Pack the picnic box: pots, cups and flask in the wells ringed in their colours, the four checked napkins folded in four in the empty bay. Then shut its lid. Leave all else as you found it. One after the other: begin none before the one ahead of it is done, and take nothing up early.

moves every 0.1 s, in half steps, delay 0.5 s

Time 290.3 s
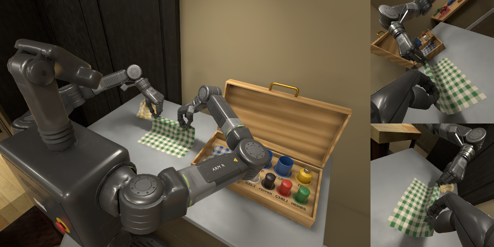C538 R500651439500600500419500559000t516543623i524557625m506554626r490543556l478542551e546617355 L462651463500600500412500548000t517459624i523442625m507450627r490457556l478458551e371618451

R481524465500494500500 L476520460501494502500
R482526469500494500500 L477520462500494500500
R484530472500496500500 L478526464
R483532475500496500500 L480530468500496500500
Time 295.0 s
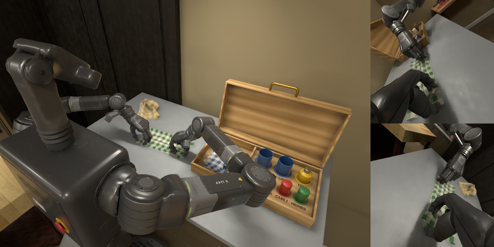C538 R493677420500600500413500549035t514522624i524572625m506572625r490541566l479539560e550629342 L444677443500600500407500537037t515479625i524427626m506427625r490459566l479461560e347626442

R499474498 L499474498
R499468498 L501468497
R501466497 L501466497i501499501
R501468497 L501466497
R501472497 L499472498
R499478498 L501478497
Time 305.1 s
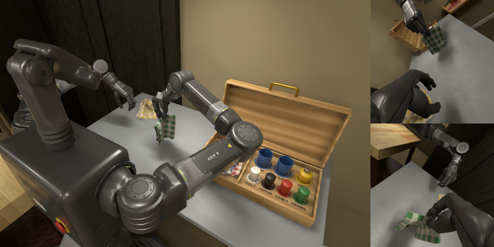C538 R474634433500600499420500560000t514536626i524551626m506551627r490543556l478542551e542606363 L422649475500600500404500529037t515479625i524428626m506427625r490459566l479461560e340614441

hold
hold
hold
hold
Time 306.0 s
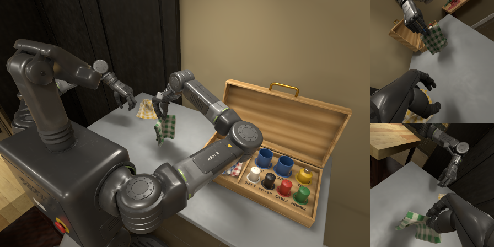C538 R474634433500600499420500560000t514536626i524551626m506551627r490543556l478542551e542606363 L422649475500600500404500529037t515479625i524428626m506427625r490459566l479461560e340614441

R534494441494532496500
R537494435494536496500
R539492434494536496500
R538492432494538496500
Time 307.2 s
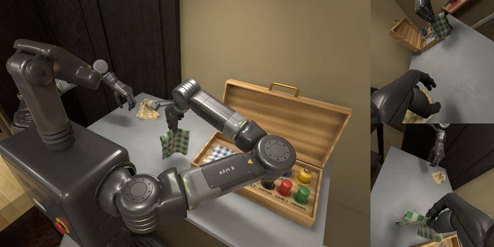C538 R489632408503600491459510591000t514536626i524551626m506551627r490543556l478542551e555600339 L422649475500600500404500529037t515479625i524428626m506427625r490459566l479461560e340614440

R542508457494538501500
R542508457494536501500
R542508457494538501500
R542508459494538501500
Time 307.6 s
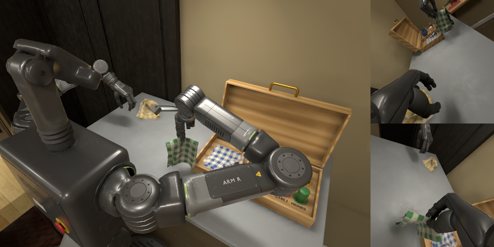C538 R498632396501599486485514598000t514536626i524551626m506551627r490543556l478542551e558598327 L422649475500600499404500529037t515479625i524428626m506427625r490459566l479461560e340614441

R542510459494538501500
R542510459492536502500
R539508461494534501500
R532506469496528500500
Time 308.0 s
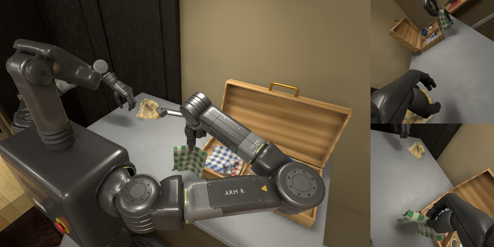C538 R506634387496598482512519597000t514536626i524551626m506551627r490543556l478542551e559599316 L422649475500600500404500529037t515479625i524428626m506427625r490459566l479461560e340614441

R523504478496520500500
R512502488
hold
R500498500499500498500
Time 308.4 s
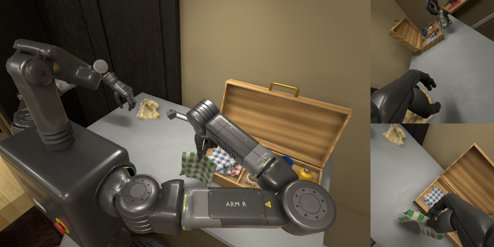C538 R515636379490597479538523590000t514536626i524551626m506551627r490543556l478542551e559600306 L422649475500600500404500529037t515479625i524428626m506427625r490459566l479461560e340614441

hold
hold
R499500498
hold
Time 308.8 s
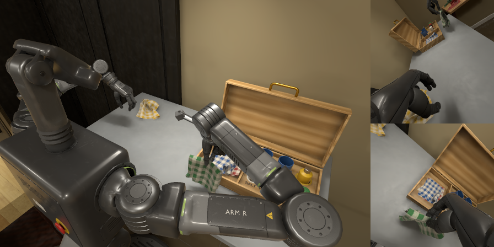C538 R520637374486597478551526582000t514536626i524551626m506551627r490543556l478542551e559600300 L422649475500600500404500529037t515479625i524428626m506427625r490459566l479461560e340614441

hold
hold
hold
hold
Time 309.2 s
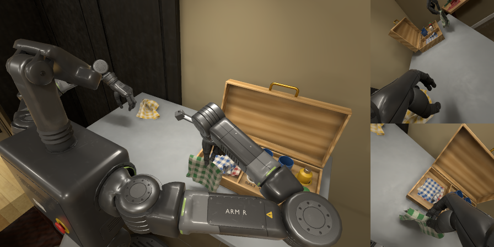C538 R520637374487597478551526582000t514536626i524551626m506551627r490543556l478542551e559600301 L422649475500600500404500529037t515479625i524428626m506427625r490459566l479461560e340614441

hold
hold
R504502505502500499500
R509508514
R514516524504500498500e503502505
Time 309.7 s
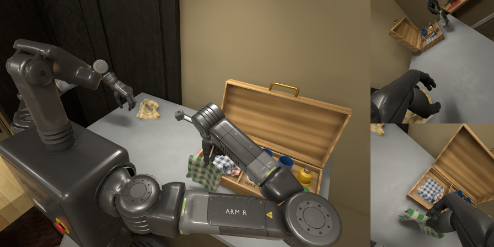C538 R520638374487597478551526582000t514536626i524551626m506551627r490543556l478542551e559600301 L422649475500600500404500529037t515479625i524428626m506427625r490459566l479461560e340614441

R520522532505500497500e502502508
R524524535505500497500 L500498500
R525526537505500497500
R525524537507500496500
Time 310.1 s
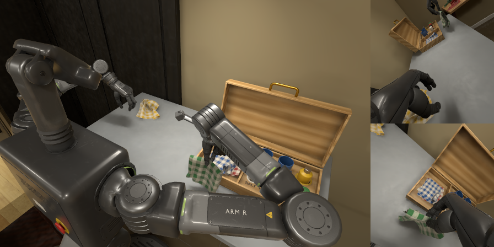C538 R520638375487597478551525582000t514536626i524551626m506551627r490543556l478542551e559600301 L422649475500600500404500529037t515479625i524428626m506427625r490459566l479461560e340614441

R526522539507500496500
R526518541507500496500
R525516541505500496500
R525514541505500496500
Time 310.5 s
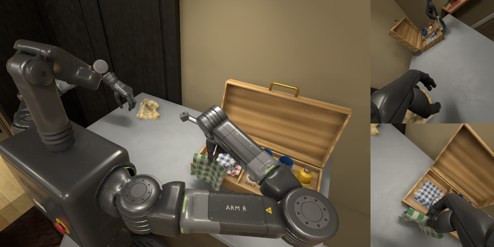C538 R525643382488597481551522583000t514536626i524551626m506551627r490543556l478542551e559601303 L422649475500600500404500529037t515479625i524428626m506427625r490459566l479461560e340614441

R526514541505502497500
R526512541505502497500
R527512542505500497500
R526514541
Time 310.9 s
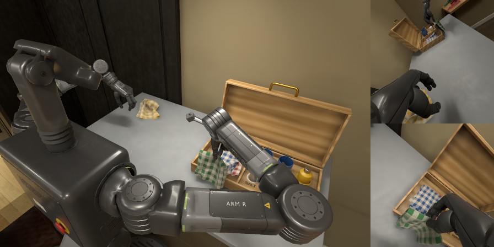C538 R530648391491598485552517584000t514536626i524551626m506551627r490543556l478542551e559604306 L422649475500600500404500529037t515479625i524428626m506427625r490459566l479461560e340614441

R526516541
R526516541e498502532
R526518541500500500500e497500535
R526518541498500501500
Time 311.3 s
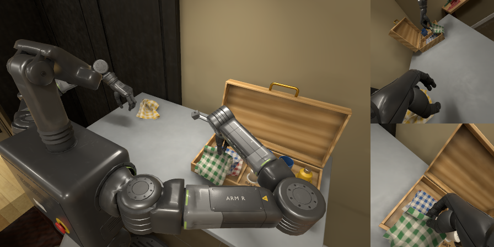C538 R536651400493599488553514584000t514536626i524551626m506551627r490543556l478542551e560606312 L422649475500600500404500529037t515479625i524428626m506427625r490459566l479461560e340614441

R524520540
R525524537498500501500
R524528535498500501500
R524528535498500501500
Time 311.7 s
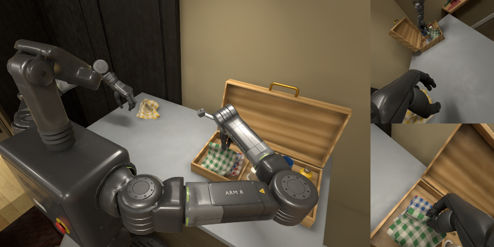C538 R542655409493599489552513584000t514536626i524551626m506551627r490543556l478542551e559607318 L423649475500600500404500529037t515479625i524428626m506427625r490459566l479461560e340614441

R522530536498500501500
R519530531
R517530525
R512524516
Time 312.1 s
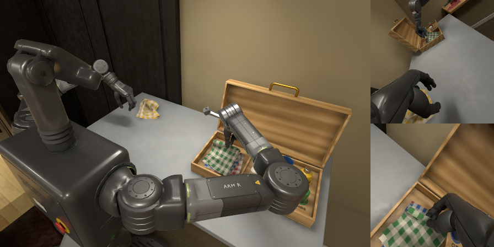C538 R547660417492599487552516584000t514536626i524551626m506551627r490543556l478542551e559609325 L422649476500600500404500529037t515479625i524428626m506427625r490459566l479461560e340614441

R506518508
R504514503
R503510501
R502506499
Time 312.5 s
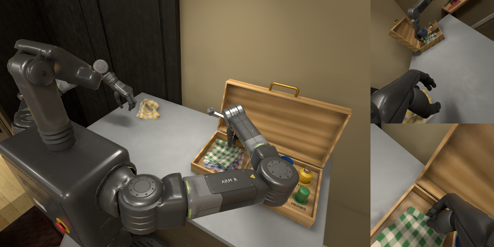C538 R551667425491598485552518584000t514536626i524551626m506551627r490543556l478542551e557612332 L422649476500600500404500529037t515479625i524428626m506427625r490459566l479461560e340614441

hold
hold
hold
Rt502512496i499499498m500497497r500499502l500499501
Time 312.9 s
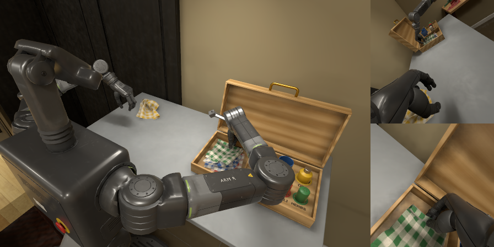C538 R553671427491598485552517584000t514536626i524551626m506551627r490543556l478542551e556614335 L422649475500600500404500529037t515479625i524428626m506427625r490459566l479461560e340614441

R501500497t502501498i501510501m500507498r500497504l501498505
Rt501493499i499508499m500515501r500498508
Rt501491499i500512499m500516500r500499505
Rt500491500i500508499m500516501l500500502
Rt500496500m500514500r500500502l500500502
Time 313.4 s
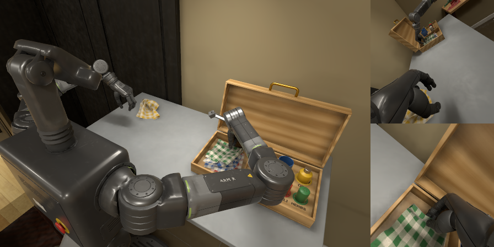C538 R553671427491599486552517584000t514536626i524551626m506551627r490543556l478542551e556614335 L422649475500600500404500529037t515479625i524428626m506427625r490459566l479461560e340614441

Rt500499500m500514501
Rr500500502l500500502
Rm500511502r500500502
R501500502
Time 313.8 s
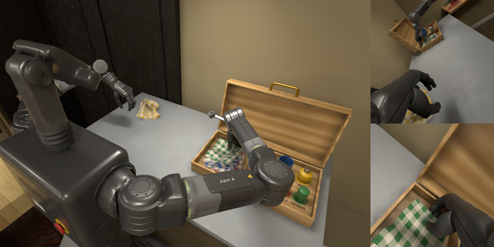C538 R552671427492599486552516584015t515530624i523562625m506558624r490541563l478540556e556614334 L422649475500600500404500529037t515479625i524428626m506427625r490459566l479461560e340614441

R501498502m501507502
Rl501499501
Rm501503501
R500496500m501502501
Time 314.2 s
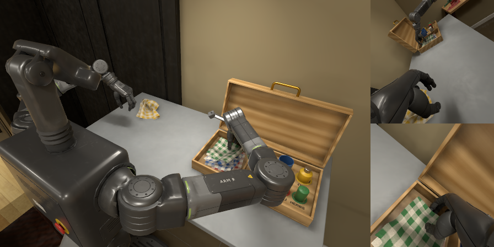C538 R553671427492599486552516584023t515528624i524566625m506566624r490541565l478540558e556614334 L422649475500600500404500529037t515479625i524428626m506427625r490459566l479461560e340614441

Rm501501501
Rm500500501
Rm500499500
Rm500498500
Rm500498499
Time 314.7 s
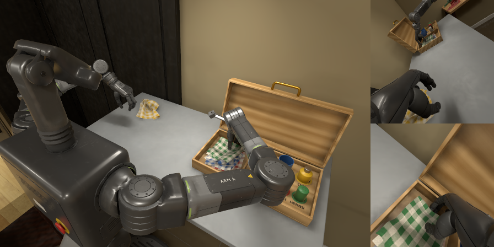C538 R553671427492599486552516584025t515528624i524566625m506570626r490540566l479539560e556614335 L422649475500600500404500529037t515479625i524428626m506427625r490459566l479461560e340614441

R499492498m500497499
R498482496
R496466493504500498500
R492452488505498497500m500499500e506476481
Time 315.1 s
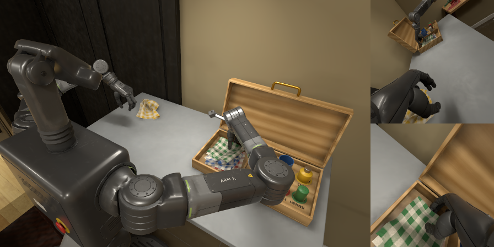C538 R553671427491599486552517584024t515528624i524566625m507569626r490540566l479539560e556614335 L422649476500600500404500529037t515479625i524428626m506427625r490459566l479461560e340614441

R486438480507496496500
R474432470509494496500
R464434462509492496500
R457436457511488495500
R458444454511488495500
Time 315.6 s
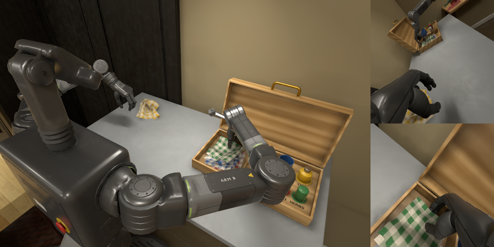C538 R552668427492599486552516584023t515528624i524566625m507566625r490540566l479539560e556613334 L422649476500600500404500529037t515479625i524428626m506427625r490459566l479461560e340614441

R462452458509490496500
R469462468507492496500
R478474477504494498500
R487482486502496499500
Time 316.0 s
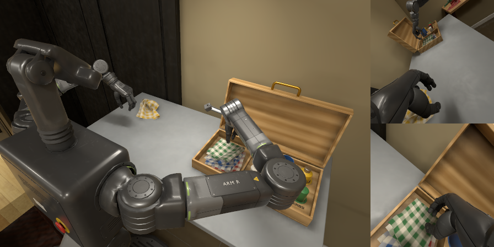C538 R547654422495600492549509587023t515528624i524566625m507566625r490540566l479539560e558608327 L422649475500600500404500529037t515479625i524428626m506427625r490459566l479461560e340614440

hold
hold
hold
Rt504502500i500504501m500501500
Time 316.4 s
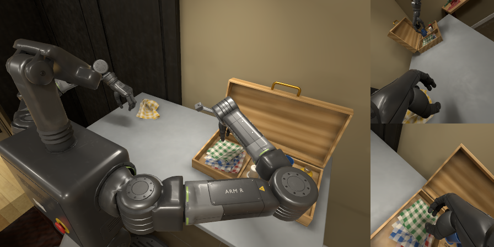C538 R540645414500600499542501591023t515528624i524566625m507566625r490540566l479539560e559605319 L422649475500600500404500529037t515479625i524428626m506427625r490459566l479461560e340614441

R498498496t528515497i501519502m500512503r500499504l500500501
Rt547533485i503551492m500545503r498509534l500500514
Rt546550469i502562480m499564493r494551554l492522540
Rt520557457i501554472m498568476r493595532l482564537
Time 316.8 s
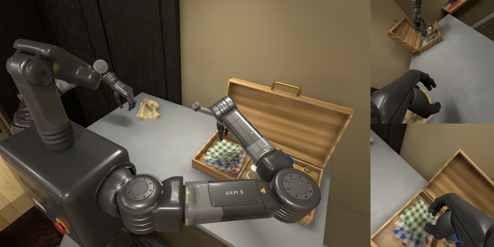C538 R538642412500600500541500591023t515528624i524566625m507566625r490540566l479539560e559605317 L422649475500600500404500529037t515479625i524428626m506427625r490459566l479461560e340614441

Rt495546463i500527480m498541478r493589501l478580510
Ri500511489r499551482l486559488
Rt491509495i499500501m499503497r500514490l496522486
Rt498494505i493477519m499480513r501494504l500503497
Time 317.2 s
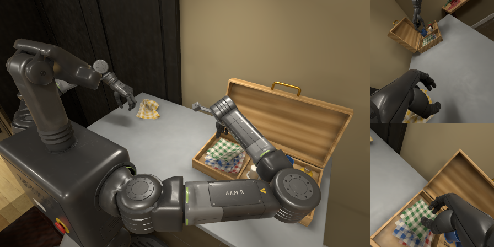C538 R538643412500600500541500591029t543541622i525588626m507582630r490539576l479538563e559605317 L422649475500600500404500529037t515479625i524428626m506427625r490459566l479461560e340614441

Rt495479512i490444529m499433516r503451516l502482511
Rt485466511i493421522m501403485r506412493l512441509
Rt472457502i498431506m502421457r506418461l518424479
Rt472462494m502463456r504454447l515444459
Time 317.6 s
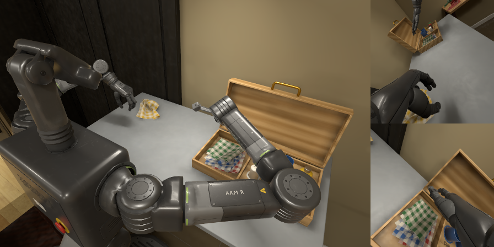C538 R538643412500600500541500591029t561600576i526640600m505648608r482636607l458615593e559605317 L422649475500600500404500529037t515479625i524428626m506427625r490459566l479461560e340614441

Rt480475495i501485497l509480463
Rt489488496i500497499m501498493
Rt495498497i500497499m501500495l501500495
R499500498500498500500t497499499
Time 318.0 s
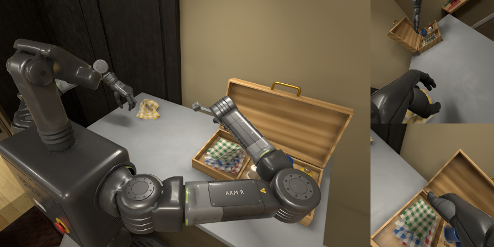C538 R538643412500600500541500591000t551584587i517589628m504580622r486586620l462595602e559605317 L422649475500600500404500529037t515479625i524428626m506427625r490459566l479461560e340614441

R499500498500494500500t499499499
R498502496498490501500
R497504495497486499500t500500499
R495506494497480499500e501496488
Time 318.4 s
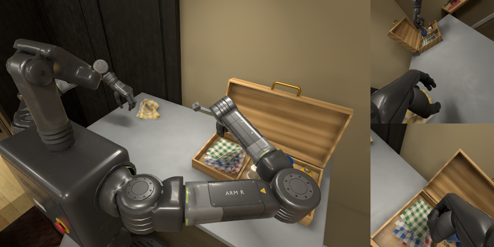C538 R538643412500600500541500591000t523545583i517550625m506543578r490540567l477539562e559605317 L422649475500600500404500529037t515479625i524428626m506427625r490459566l479461560e340614441

R494508492496472500500
R492510493496468500500
R491512491496466500500
R492512493496466500500
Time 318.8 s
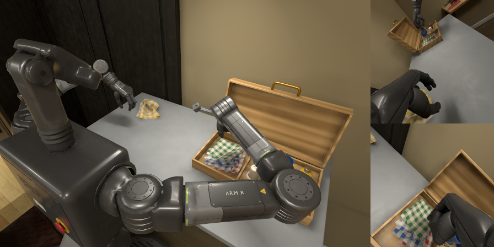C538 R538643412500600499537501593000t521544581i517547624m507544575r490540567l478539560e560605317 L422649475500600500404500529037t515479625i524428626m506427625r490459566l479461560e340614441

R491512491495466498500
R491512491495466498500
R491512491495466498500
R492512493494466501500
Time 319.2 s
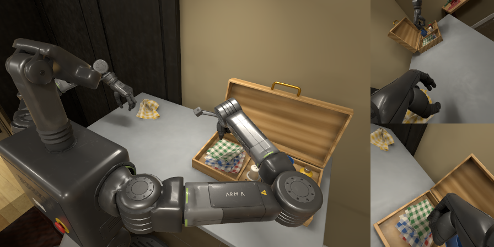C538 R537645411501600496519504598000t521544581i517547624m507544575r490540567l478539560e560605315 L422649475500600500404500529037t515479625i524428626m506427625r490459566l479461560e340614440

R491512491494466501500
R491512491496466500500
R491512491495466498500
R491512491495466498500
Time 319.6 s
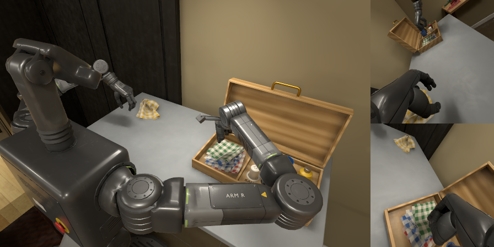C538 R535648410503600493495507600000t521544581i517547624m507544575r490540567l478539560e560606315 L422649475500600500404500529037t515479625i524428626m506427625r490459566l479461560e340614440

R491512491494466501500e500498513
R491514491494466501500
R492518493495466498500
R492528493495466498500
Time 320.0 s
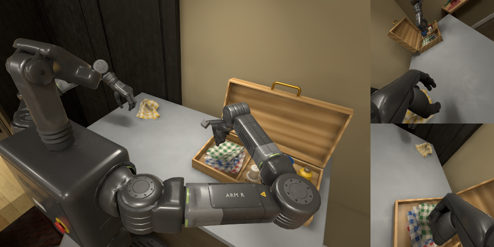C538 R533651408505599490470511595000t521544581i517547624m507544575r490540567l478539560e559607316 L423649475500600500404500529037t515479625i524428626m506427625r490459566l479461560e340614440

R494540492496468497500
R496548491496472497500
R496548493496478497500
R499542494499484498500
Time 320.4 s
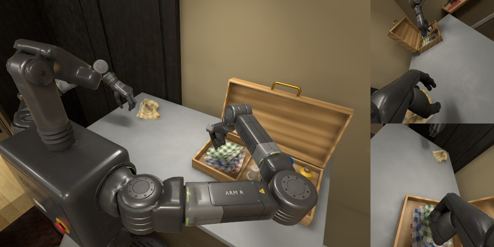C538 R532654407509599487448516584000t521544581i517547624m507544575r490540567l478539560e559608319 L422649475500600500404500529037t515479625i524428626m506427625r490459566l479461560e340614441

R499532494499490498500
R500522496
R501516497
R501510497
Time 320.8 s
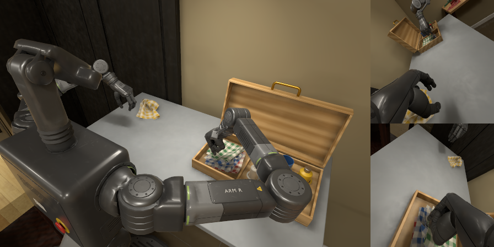C538 R531662405514598487430519569000t521544581i517547624m507544575r490540567l478539560e559611322 L422649476500600500404500529037t515479625i524428626m506427625r490459566l479461560e340614441

R501504497
hold
hold
hold
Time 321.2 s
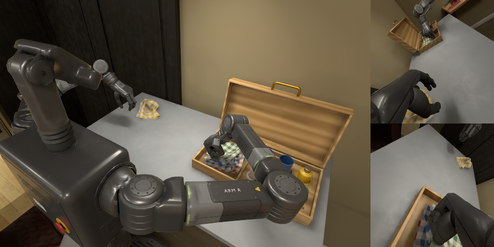C538 R531670405516598486425521563000t521544581i517547624m507544575r490540567l478539560e558614323 L422649475500600500404500529037t515479625i524428626m506427625r490459566l479461560e340614441

R504504498
R510508497
R513508494
R515504490
R517502489
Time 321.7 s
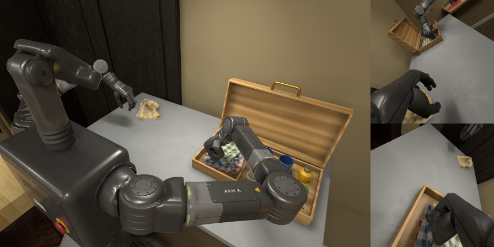C538 R531671404516598486425521563000t521544581i517547624m507544575r490540567l478539560e558615323 L422649475500600500404500529037t515479625i524428626m506427625r490459566l479461560e340614441

R519500489
R516500488
R516498488
R516496488
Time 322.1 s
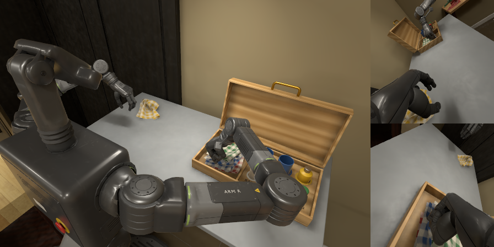C538 R533673404516598486425521563000t521544581i517547624m507544575r490540567l478539560e558615322 L422649476500600500404500529037t515479625i524428626m506427625r490459566l479461560e340614441

R515496486
R514496487
R513496489
R508496494
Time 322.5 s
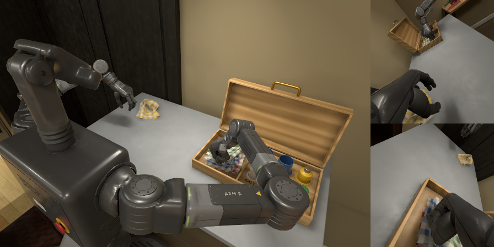C538 R536674402516598486425521563000t521544581i517547624m507544575r490540567l478539560e559616320 L422649475500600500404500529037t515479625i524428626m506427625r490459566l479461560e340614441

hold
R501498497
Re501492497
hold
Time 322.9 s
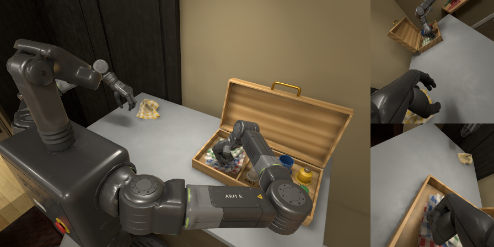C538 R540673400516598487425521563000t521544581i517547624m507544575r490540567l478539560e559615317 L422649475500600500404500529037t515479625i524428626m506427625r490459566l479461560e340614441

hold
hold
hold
hold
R497498499
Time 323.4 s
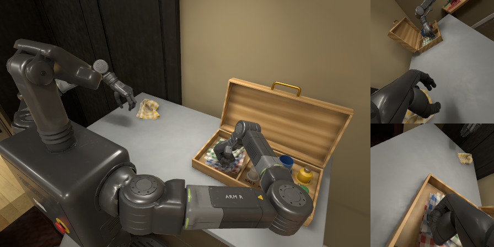C538 R541673399516598486425521563000t521544581i517547624m507544575r490540567l478539560e559615316 L423649475500600500404500529037t515479625i524428626m506427625r490459566l479461560e340614441

hold
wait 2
R504498498500498500500
R506496499499496498500
R508496498499494498500
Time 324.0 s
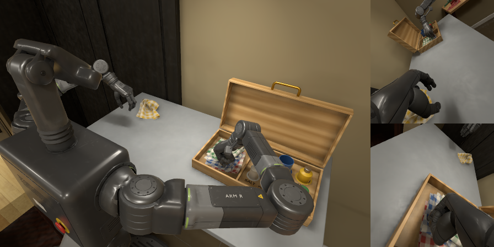C538 R540673399516598486425521563000t521544581i517547624m507544575r490540567l478539560e559614316 L423649475500600500404500529037t515479625i524428626m506427625r490459566l479461560e340614441

R508496498499492498500
R509496500499494498500
R509496500499494498500
R509496500499494498500
R508496498499494498500
